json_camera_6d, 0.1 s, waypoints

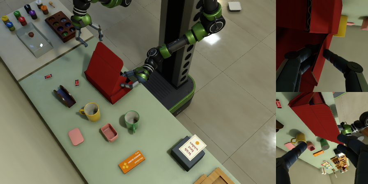R -222 -252 1263, 34 68 65, 91 -42 -3, 62, tips 0 -40 146, 12 39 146, -12 39 147. L -86 -48 1379, -92 39 0, 35 82 -45, 0, tips 0 9 144, 12 -6 145, -12 -6 145. Base. Camera 1283, -3 -51 -86
{"right": {"position": [-0.222, -0.252, 1.263], "rotation": [-0.249, -0.597, 0.763, 0.906, -0.421, -0.034], "gripper": 0.062, "thumb": [0.000, -0.040, 0.146], "index": [0.012, 0.039, 0.146], "middle": [-0.012, 0.039, 0.147]}, "left": {"position": [-0.086, -0.048, 1.379], "rotation": [0.179, 0.412, 0.893, 0.349, 0.822, -0.450], "gripper": 0.000, "thumb": [0.000, 0.009, 0.144], "index": [0.012, -0.006, 0.145], "middle": [-0.012, -0.006, 0.145]}, "base": [0.000, 0.000, 0.000]}

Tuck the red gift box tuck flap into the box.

{"right": {"position": [-0.189, -0.177, 1.268], "rotation": [-0.565, -0.639, 0.523, 0.778, -0.624, 0.078], "gripper": 0.061, "thumb": [0.000, -0.040, 0.146], "index": [0.012, 0.039, 0.147], "middle": [-0.012, 0.039, 0.147]}, "left": {"position": [-0.087, -0.044, 1.381], "rotation": [0.186, 0.408, 0.894, 0.349, 0.823, -0.448], "gripper": 0.000, "thumb": [0.000, 0.002, 0.142], "index": [0.012, 0.011, 0.135], "middle": [-0.012, 0.003, 0.141]}, "base": [0.000, 0.000, 0.000]}
